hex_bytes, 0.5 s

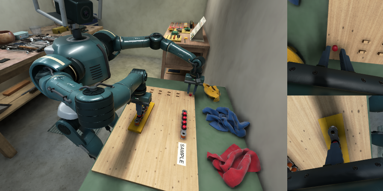R -17 508 545, 1 100 -1, -94 1 34, 0. L 320 548 788, 0 100 0, -94 0 34, 26. Base. Camera 1444, 1 59 81, 100 -1 0

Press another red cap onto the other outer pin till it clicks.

803801712800800800FFF800800800800800800C3D800800800
